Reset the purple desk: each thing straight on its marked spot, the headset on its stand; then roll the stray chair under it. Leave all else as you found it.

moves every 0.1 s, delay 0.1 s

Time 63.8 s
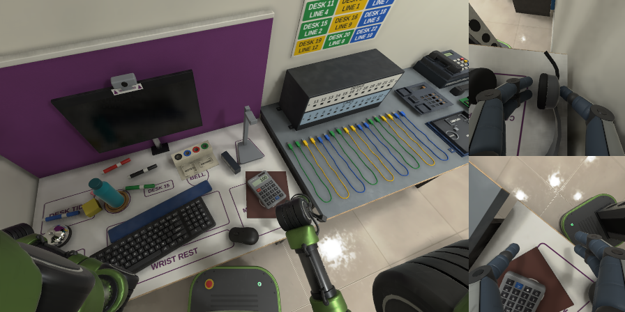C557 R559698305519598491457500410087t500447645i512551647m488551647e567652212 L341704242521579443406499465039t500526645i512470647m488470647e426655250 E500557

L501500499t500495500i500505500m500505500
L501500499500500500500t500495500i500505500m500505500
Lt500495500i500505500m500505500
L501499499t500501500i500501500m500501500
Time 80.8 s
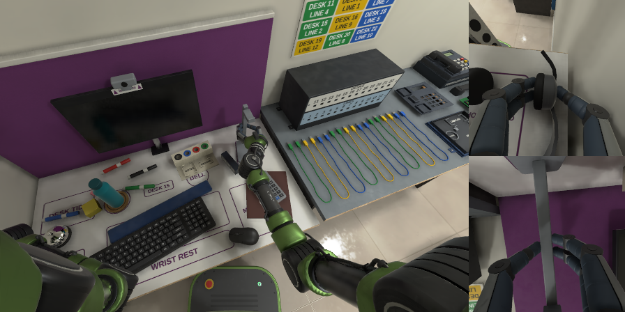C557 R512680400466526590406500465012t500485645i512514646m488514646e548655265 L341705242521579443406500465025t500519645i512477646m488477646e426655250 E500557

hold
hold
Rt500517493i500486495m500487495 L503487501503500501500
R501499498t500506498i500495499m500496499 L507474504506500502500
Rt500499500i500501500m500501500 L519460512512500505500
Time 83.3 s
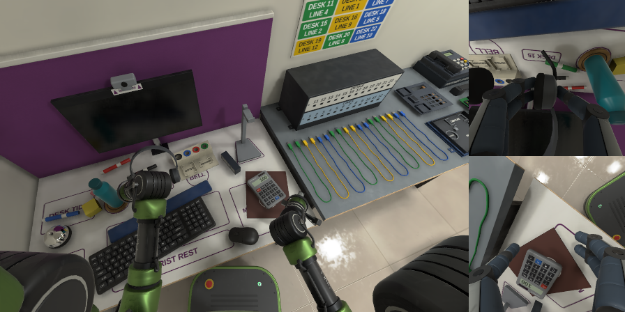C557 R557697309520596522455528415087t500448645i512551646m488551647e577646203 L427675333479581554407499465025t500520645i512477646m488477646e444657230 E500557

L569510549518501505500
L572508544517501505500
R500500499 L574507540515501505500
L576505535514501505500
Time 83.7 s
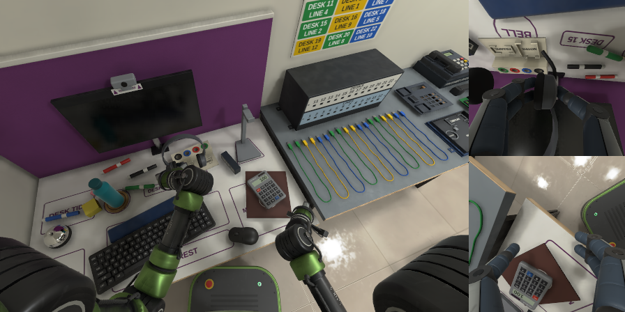C557 R559698304520596521456528415087t500448645i512551646m488551647e578645200 L450678350473567569407499464025t500520645i512477646m488477646e447658243 E500557

L578504532513501504500
L579503529512501503500
L579502527511501503500
L579500527
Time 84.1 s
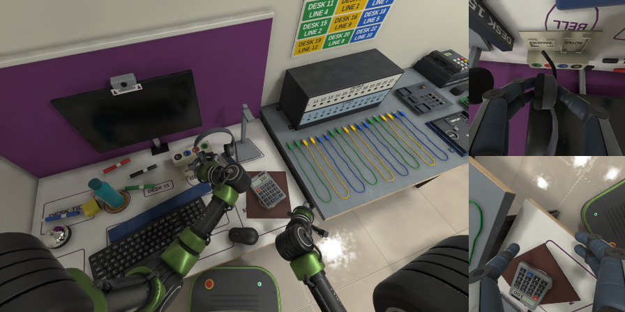C557 R559698304520596521455528415087t500448645i512551646m488551647e578645200 L473679361470555578406499465025t500520645i512477646m488477646e455657254 E500557

L576499528
L562498534
L543499539500500499500
L519500540
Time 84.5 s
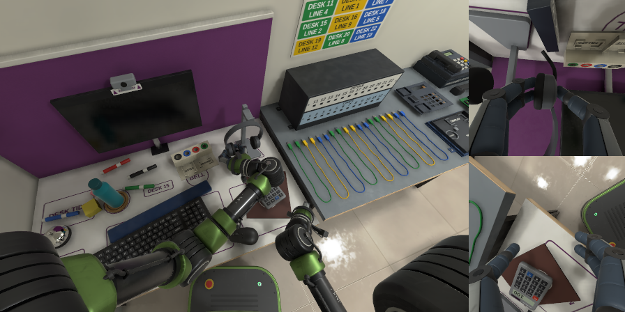C557 R559698304520596521455528415087t500448645i512551646m488551647e578645200 L499680371469550581406499465025t500520645i512477646m488477646e473650270 E500557

L501500536
L491500529
L491500521
R499499499 L494499512
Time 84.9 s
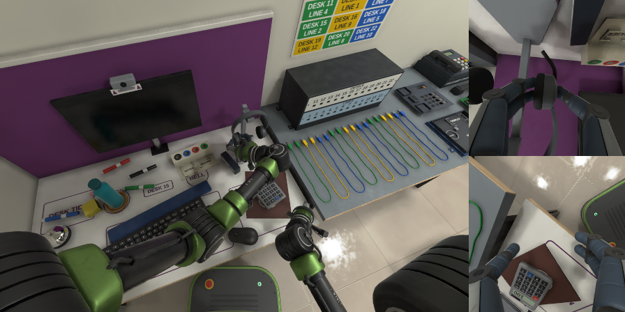C557 R559698304520596521455528415087t500448645i512551646m488551647e578645200 L503680384469550581406499465025t500520645i512477646m488477646e480643281 E500557

hold
hold
hold
hold
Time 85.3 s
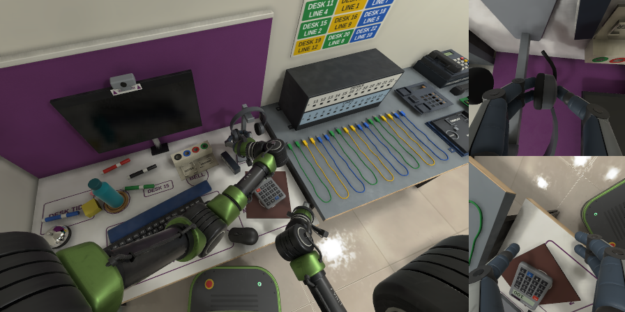C557 R559698304520596521455528415087t500448645i512551646m488551647e578645200 L502680387469550581406500465025t500520645i512477646m488477646e480642283 E500557

hold
R498499500 L498499499
R497499500
L498499498
hold
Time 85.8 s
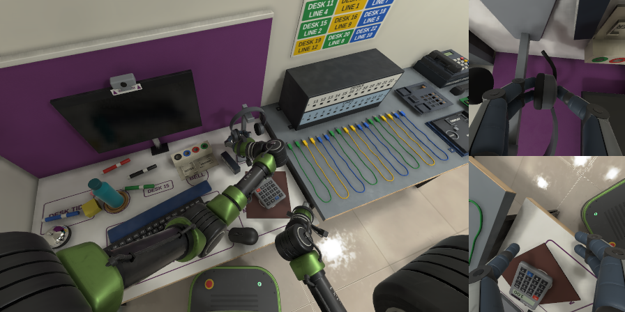C557 R559698304520596521455528415087t500448645i512551646m488551647e578645200 L502680387469550581406500465025t500520645i512477646m488477646e480642283 E500557

hold
L499499499
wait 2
L498499499501500499500
hold
L498500498
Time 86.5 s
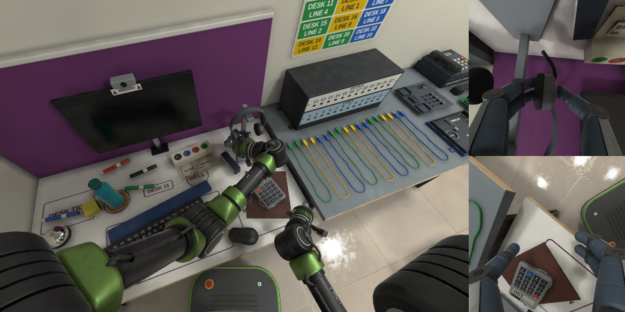C557 R559698304520596521455528415087t500448645i512551646m488551647e578645200 L501680387470550581406500465025t500520645i512477646m488477646e479642282 E500557

L498501498
L499503499
L499505499
L499506499
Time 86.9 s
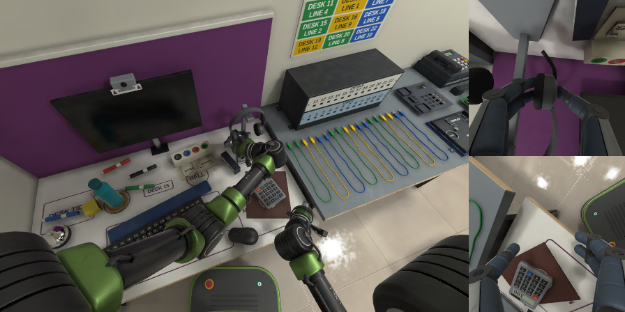C557 R559698304520596521455528415087t500448645i512551646m488551647e578645200 L501681387470550581406500465025t500520645i512477646m488477646e479642282 E500557

R499500499 L499506499
L499506499
L499506499
L499506499
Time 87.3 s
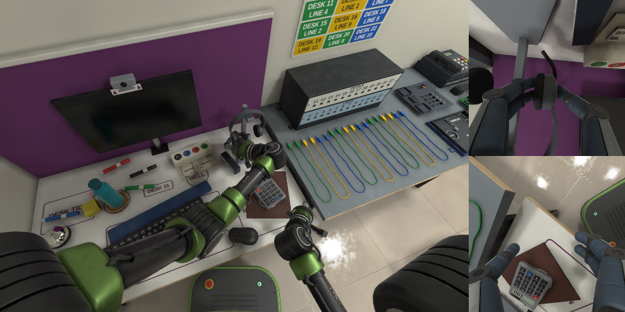C557 R559698304520596521455528415087t500448645i512551646m488551647e578645200 L501683387470550581406500465025t500520645i512477646m488477646e479642282 E500557

L499506499
hold
hold
hold
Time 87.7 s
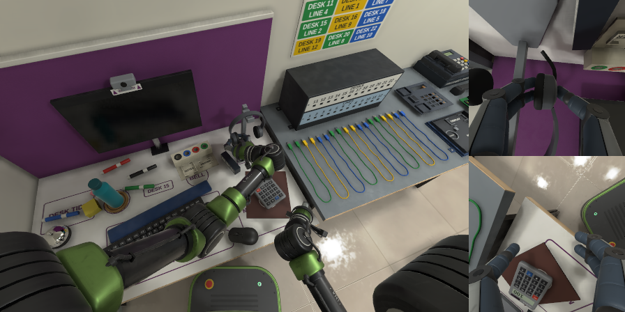C557 R558698304520596521455528415087t500448645i512551646m488551647e578645200 L501685387470549582406501465025t500520645i512477646m488478646e480642283 E500557

L499499499t500486495i500514495m500513496
Lt500496499i500504499m500504499
L499498498t500501500i500499500m500499500
L499497496t500502500i500498500m500498500
L502492488501500500500t500503500i500497500m500497500
L506487479t500505500i500496500m500496500
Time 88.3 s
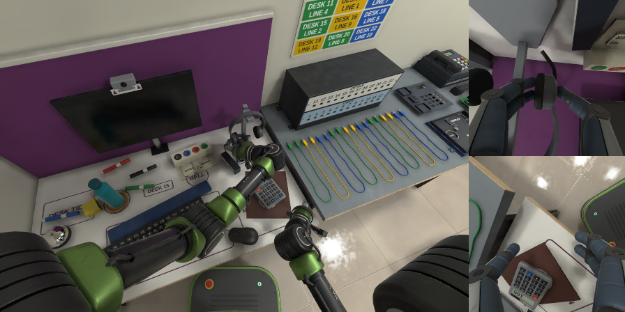C557 R558698304520596521455528415087t500448645i512551646m488551647e578645200 L501685386470550581406501465030t500522645i512475646m488475646e479643282 E500557

L510481468503498497500t500515500i500488500m500487500
L510479463505496493500t500521500i500480500m500480500
L504483467511492485500t500526500i500474500m500474500
L496490475515488477500t500527500i500472500m500475500
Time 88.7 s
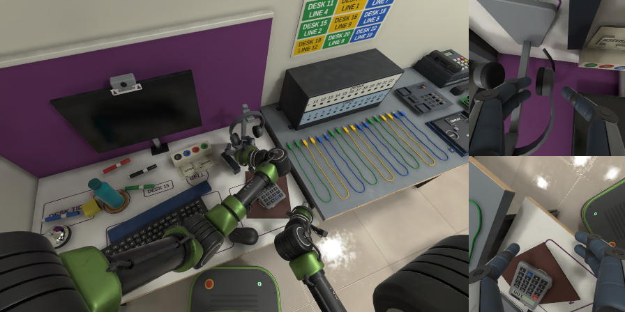C557 R559698304520596521455528415087t500448645i512551646m488551647e578645200 L504679378470548582407505463054t500536645i512464646m488464646e478646276 E500557

L488498484518484472500t500527500i500475500m500473500
L485503489518482470500t500517500i500482499m500484500
L484506491516480470500t500511499m500489499
L486507491515480470500i500496500m500496500
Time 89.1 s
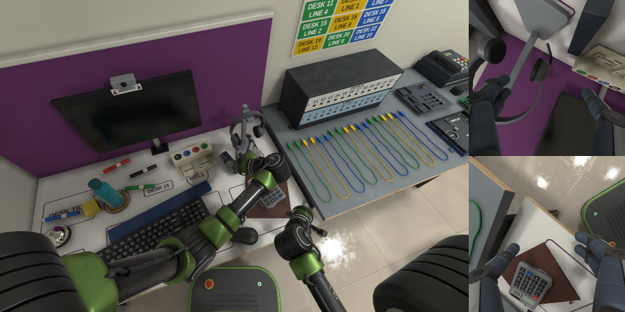C557 R559698304520596521455528415087t500448645i512551646m488551647e578645200 L502678371469541586421539453118t500568646i512433647m488432647e473650270 E500557

L488506491514479470500
L490507490514478470500t500501500
L493505488513478469500
L496505486511477469500
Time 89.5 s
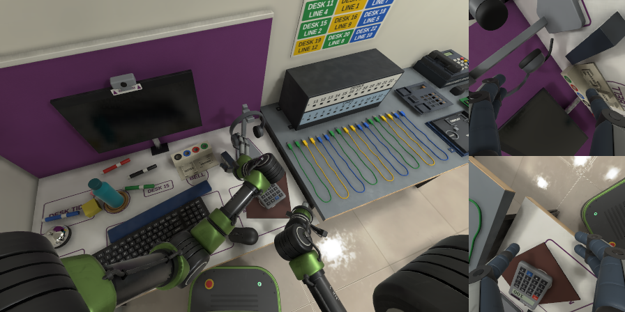C557 R559698304520596521455528415087t500448645i512551646m488551647e578645200 L498680368462538584453571447126t500572645i512428647m488428647e469652267 E500557

L499505485510477470500
L501504484509476470500
L504503483509475471500
L505503482508475471500
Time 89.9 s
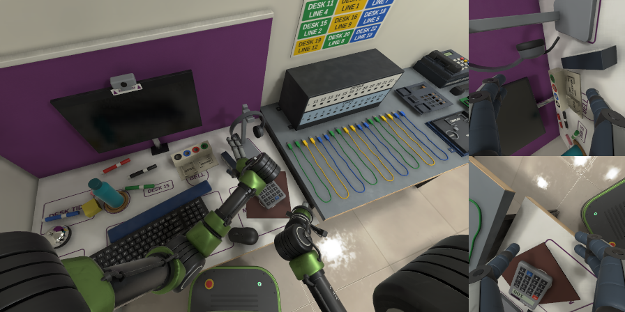C557 R559698304520596521455528415087t500448645i512551646m488551647e578645200 L497682363454543578497587451126t500572645i512429647m488428647e466653265 E500557

L507503482507475471500
L509502481506474470500
L511502481505474471500
L513502481503473471500
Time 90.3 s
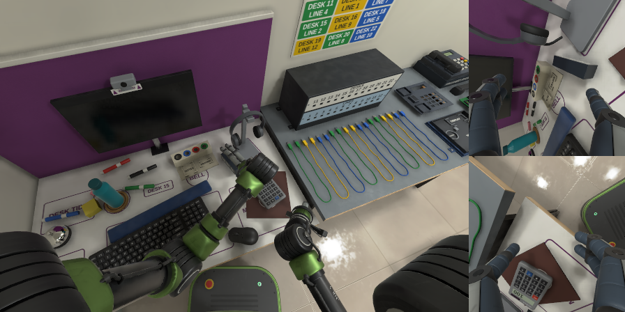C557 R559698304520596521455528415087t500448645i512551646m488551647e578645200 L500684356448555565546582467126t500572645i512429647m488428647e464654262 E500557

L515503481502473471500
L518502482502473471500
L520503482501473472500
L523502483499473472500
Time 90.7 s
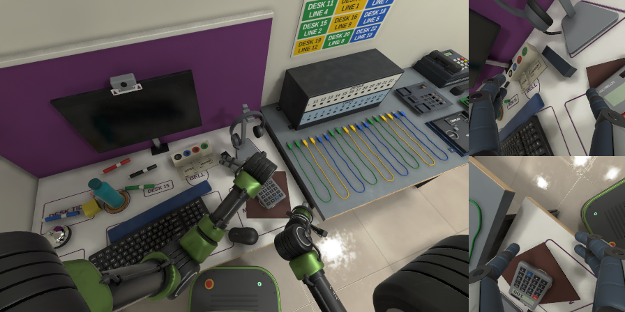C557 R559698304520596521455528415087t500448645i512551646m488551647e578645200 L506685350451571550579561490126t500572645i512429647m488428647e463655261 E500557

L526504484497472472500
L529504485496472472500
L532505487495472473500
L534507489494472473500
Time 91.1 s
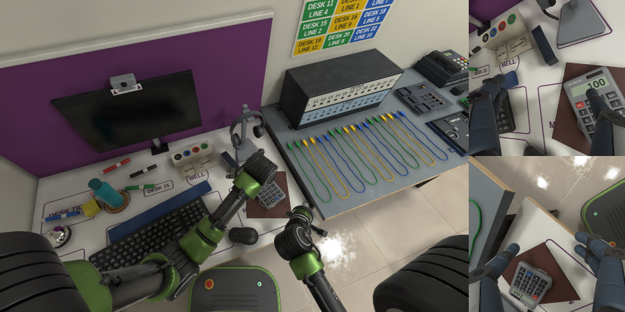C557 R559698304520596521455528415087t500448645i512551646m488551647e578645200 L515687344463587533593532518126t500572645i512429647m488428647e463655261 E500557

L536509491492472474500
L536513493491473474500
L532519496492478479500
L525524498494484484500
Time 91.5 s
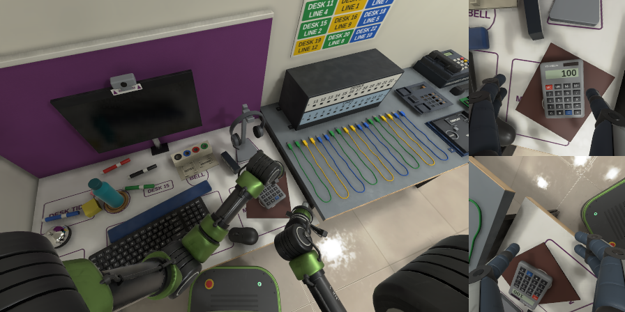C557 R559698304520596521455528415087t500448645i512551646m488551647e578645200 L528691341484597516588507547126t500572645i512429647m488428647e465654263 E500557

L515525499
L506522500499496496500
L500514500
L498507500
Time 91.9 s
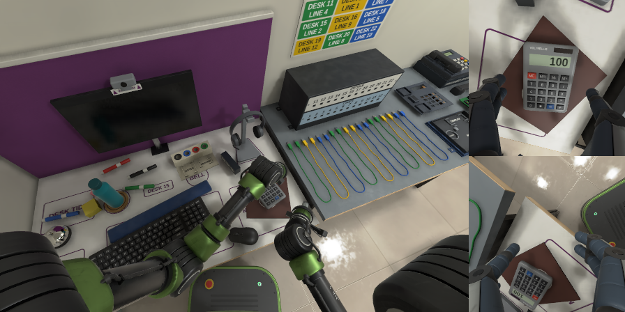C557 R559698304520596521455528415087t500448645i512551646m488551647e578645200 L534699341493599510583500556126t500572645i512429647m488428647e465654263 E500557

hold
hold
hold
L498509500
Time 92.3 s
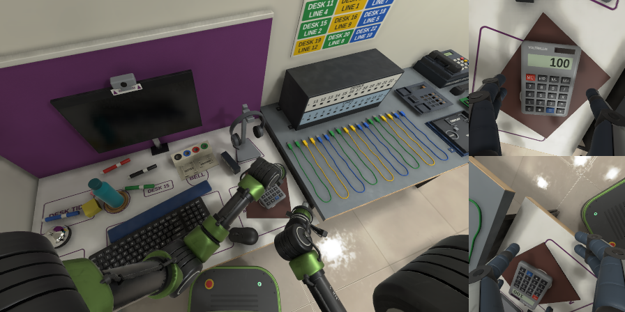C557 R559698304520596521455528415087t500448645i512551646m488551647e578645200 L534700341493599510582500557126t500572645i512429647m488428647e465654263 E500557

L498518501
L497523502
L498520502
L498512501
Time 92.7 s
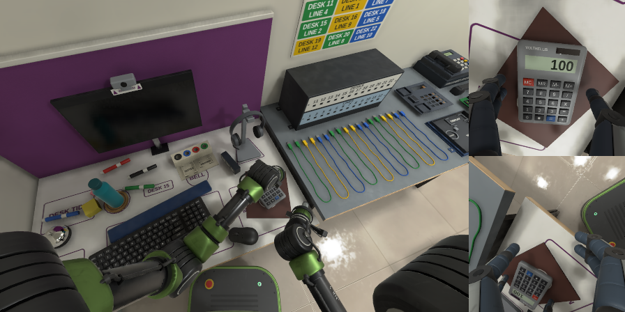C557 R559698304520596521455528415087t500448645i512551646m488551647e578645200 L533706342493599510582500557126t500572645i512429647m488428647e464654263 E500557

L499506499
hold
Lm500501500
hold
Lt500495500i500504500m500505500
L499500499t500488500i500511500m500513500
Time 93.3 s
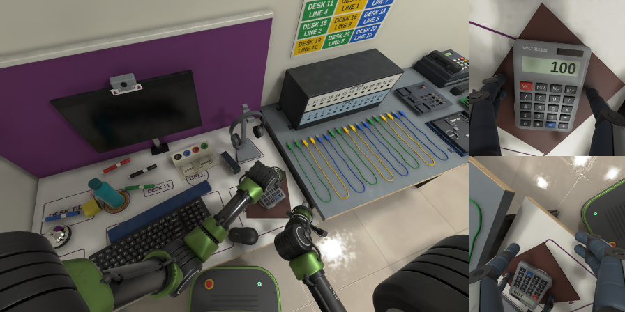C557 R559698304520596521455528415087t500448645i512551646m488551647e578645201 L533708342492599510582500557126t500572645i512429647m488428646e464654263 E500557

L499499499t500488500i500511500m500513501
L500499499500500499500t500488500i500511500m500514501
Lt500488500i500511500m500514501
Lt500502500i500511500m500514501
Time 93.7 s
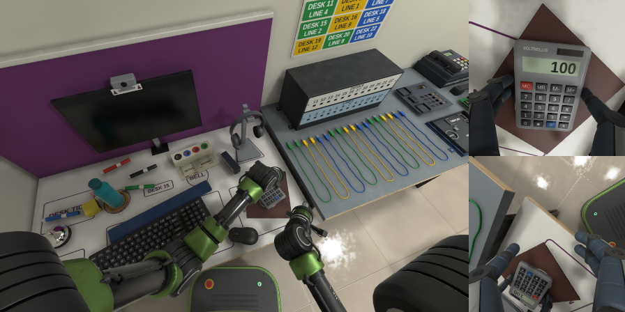C557 R559698304520596521455528415087t500448645i512551646m488551647e578645201 L533708342492599510583501556104t500559646i512441647m488437646e465654263 E500557

Li500498500m500514501
Lt500501500i500499500m500508501
Lt500486500i500504500m500504501
Lt500477500i500514500m500513501
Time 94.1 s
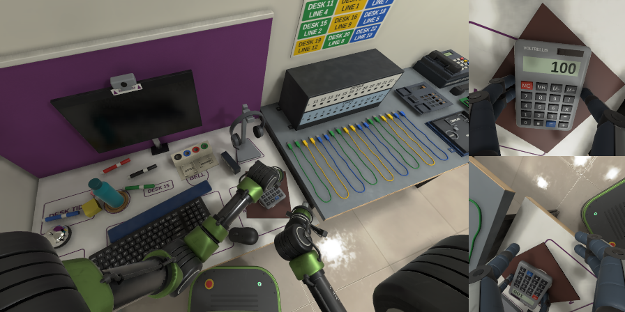C557 R559698304520596521455528415087t500448645i512551646m488551647e578645201 L533708342493599510583501556099t500560645i512443647m488445646e465654263 E500557

R500499499499500500500 L499498499t500473499i500519500m500520501
R499496499492500500500 L497487498t500476500i500520501m500522501
R499491500483500501500 L492475494500502500500t500475499i500521500m500524500
R500480501477501501500 L478471483500514500500
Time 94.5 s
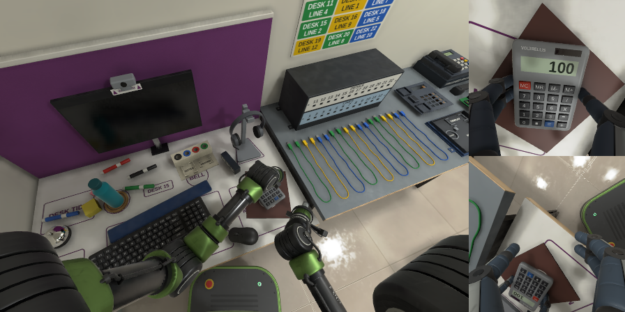C557 R559698304520596519455526414087t500448645i512551646m488551647e577645201 L533707342493599510583501556094t500555645i512444647m488444646e464654263 E500557

R502471502476500501500 L461476471500527500500
R502475500483500501500 L445483469500540500500
R501485499 L438484474500546500500
R500495498497500500500 L435482482500545500500
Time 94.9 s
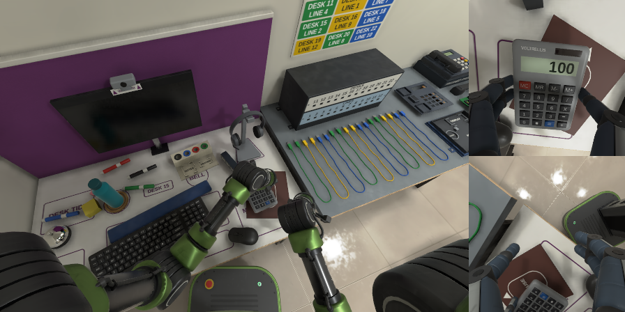C557 R559690304519598493455503411087t500448645i512551646m488551647e567652211 L522699334495599511594501534094t500555645i512444647m488444646e456657255 E500557

L436479487500538500500
L443481489500524500500
L453484490
L470490492
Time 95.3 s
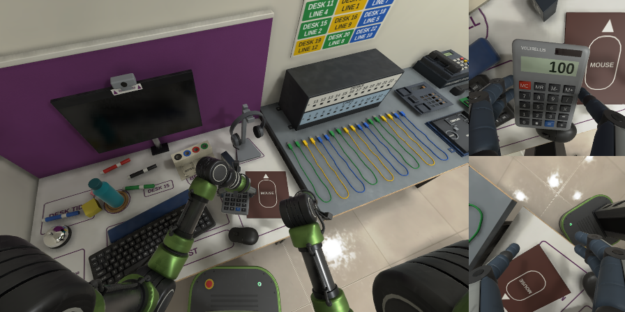C557 R560689304519598491455500411087t500448645i512551646m488551647e566652213 L499692329502599513599500487094t500555645i512444647m488444646e448658246 E500557

L485495496499501501500
hold
hold
hold
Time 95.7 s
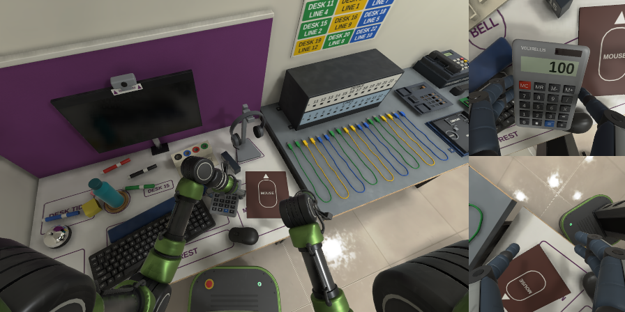C557 R560689304519598491455500411087t500448645i512551646m488551647e566652213 L493690327501599512599500485094t500555645i512444647m488444646e447658245 E500557

hold
hold
B500501503
B500505511
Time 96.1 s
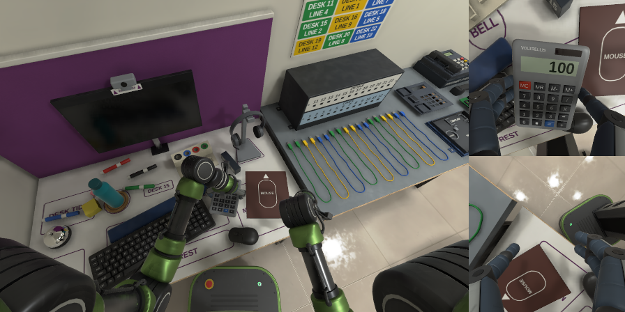C557 R559689304519598491455500411087t500448645i512551646m488551647e566652213 L493690327501599512599501485094t500555645i512444647m488444646e447658245 E500557

B500512524
B500519537
B499524549
B499529559
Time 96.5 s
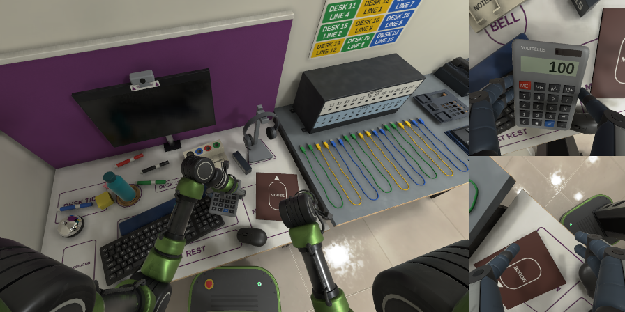C557 R559689304518598491455500411087t500448645i512551646m488551647e566652211 L492690327501599512599501485094t500555645i512444647m488444646e447658246 E500557

B499533567
B498536574
B498538578
B498539581
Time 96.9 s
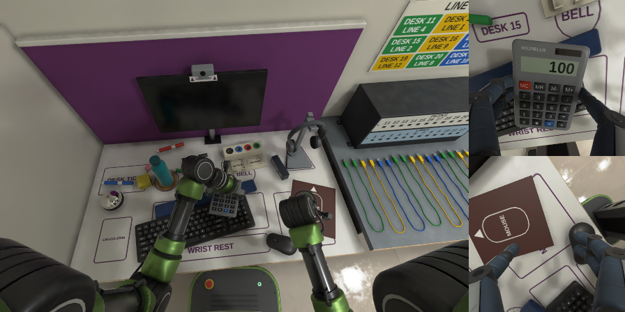C557 R559689303518598491455500411087t500448645i512551646m488551647e568652210 L493690327501599512599501485094t500555645i512444647m488444646e450658246 E500557

B498539580
B497537578
B498535573
B498532567
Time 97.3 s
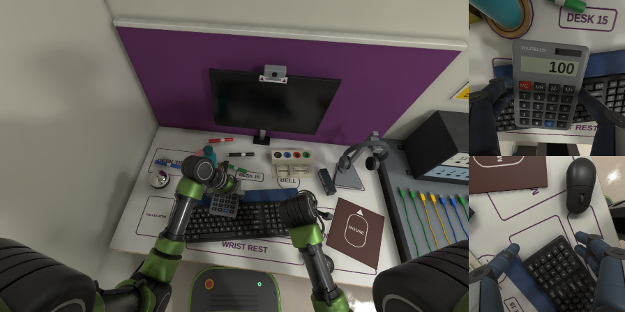C557 R560689303519598491455500411087t500448645i512551646m488551647e568652210 L494690327501599512599500485094t500555645i512444647m488444646e450658246 E500557

B499528558
B499523548
B500518537
B500512524
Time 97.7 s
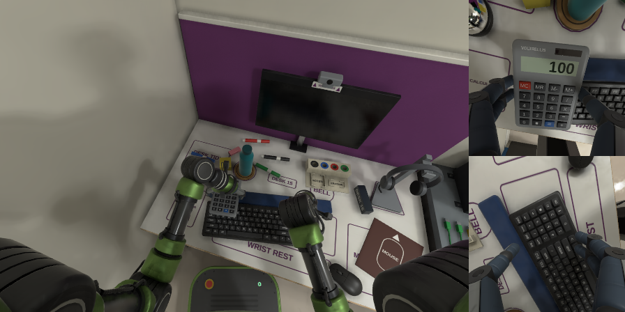C557 R560689304519598491455500411087t500448645i512551646m488551647e567652212 L494690327502599512599500485094t500555645i512444647m488444646e448658245 E500557

B500505511
hold
R502500499
hold
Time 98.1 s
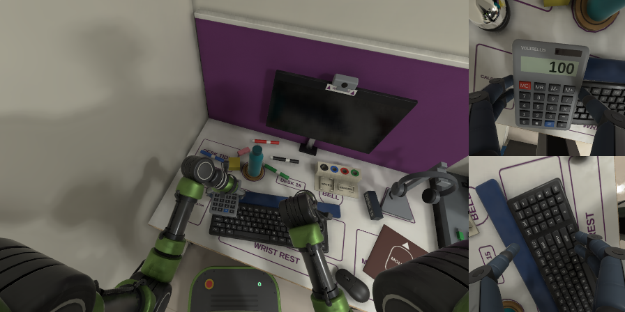C557 R560689304519598491455500411087t500448645i512551646m488551647e566652213 L493690327501599512599501485094t500555645i512444647m488444646e447658245 E500557

hold
hold
L485504500500504500500
L469510501500507500500
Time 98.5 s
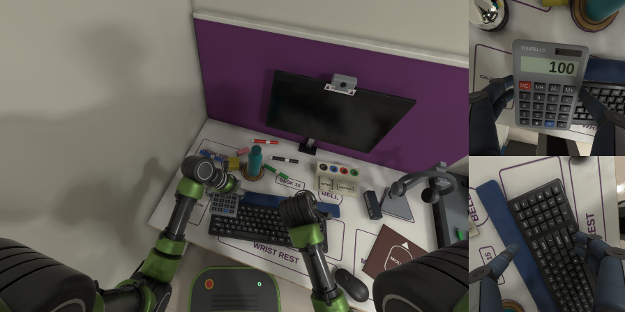C557 R560689304519598491455500411087t500448645i512551646m488551647e566652213 L493690327501599512599501485094t500555645i512444647m488444646e447658245 E500557

L449518504500511500500
L435523505500513499500
L429522502500512499500
L432519497500509500500
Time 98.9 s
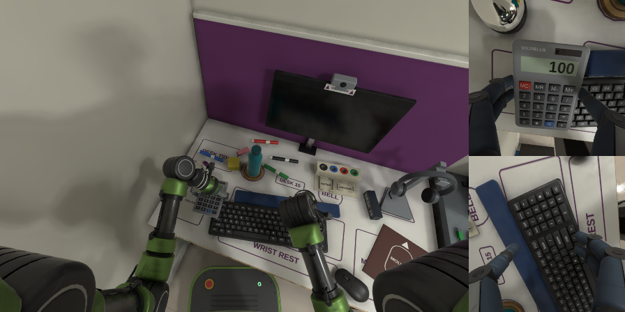C557 R559689304519598491455500411087t500448645i512551646m488551647e566652213 L476697329504599512596500472094t500555645i512444647m488444646e446658244 E500557

L450520495
L470524495
L488525497
L496521498
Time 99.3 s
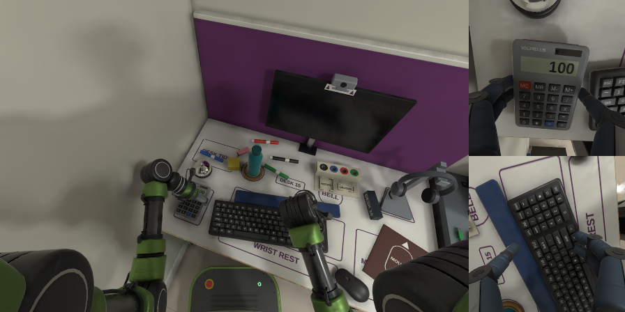C557 R560689304519598491455500411087t500448645i512551646m488551647e566652213 L460705328505599511594499466094t500555645i512444647m488444646e446658242 E500557

L499512499
L500505499
hold
hold
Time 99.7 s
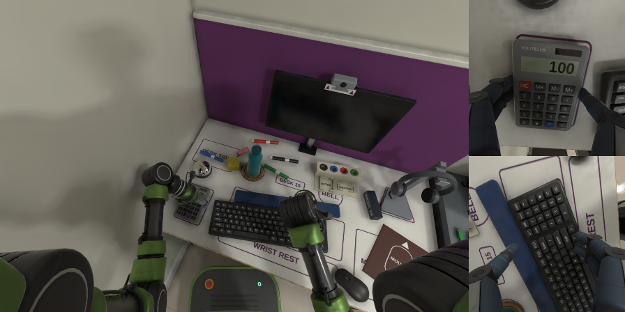C557 R559689304519598491455500411087t500448645i512551646m488551647e566652213 L459709328504599511594500467094t500556645i512445647m488445646e446658241 E500557

L499500499t500487501i500511501m500511501
L498498499t500501500i500501500m500501500
Lt500501500i500498500m500499500
L499495499t500502500i500497500m500497500
L499487498t500503500i500496500m500496500
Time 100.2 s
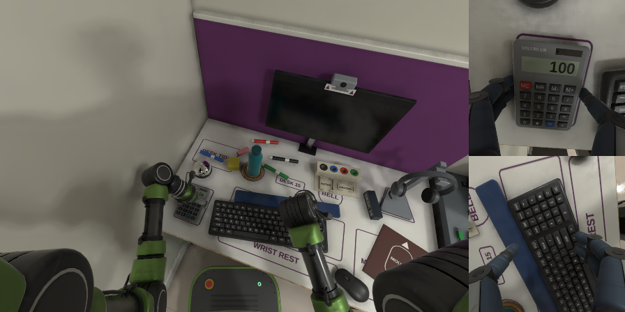C557 R560689304519598491455500411087t500448645i512551646m488551647e566652213 L459709328504599511594500466097t500558645i512444647m488444646e446658241 E500557

L502478499500499500500t500508500i500493500m500493500
L515471507500495501500i500495500
L531468518500490502500t500504500
L544469532500484501500i500499500
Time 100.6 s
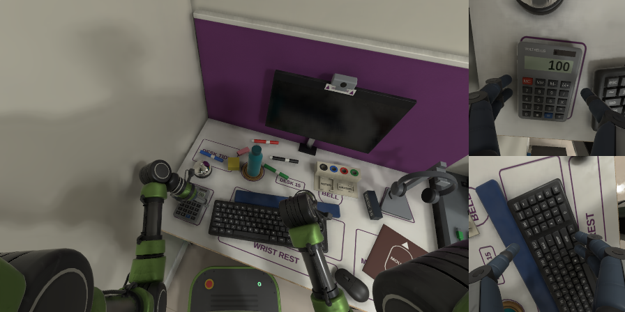C557 R560689304519598491455500411087t500448645i512551646m488551647e566652213 L460703328503599511595501468111t500565645i512437647m488437646e446658242 E500557

L550472538501482499500
L550479532501486498500
L545485520
L530492509
